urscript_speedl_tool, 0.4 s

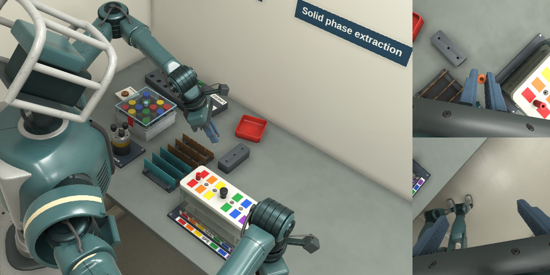R 155 912 552, 0 100 0, 32 0 -95, 110. L 79 995 1074, 45 89 -6, -12 0 -99, 13. Base. Camera 1188, 4 68 73, 100 -6 0

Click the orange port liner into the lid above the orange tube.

speedl(in_tool([0.000, 0.000, 0.000, 0.00, 0.00, 0.00]), a=5) # right
rq_move(0) # right
speedl(in_tool([0.026, 0.224, 0.000, -0.23, 0.01, 0.44]), a=5) # left
rq_move(255) # left
set_base([0.000, 0.000, 0.000])
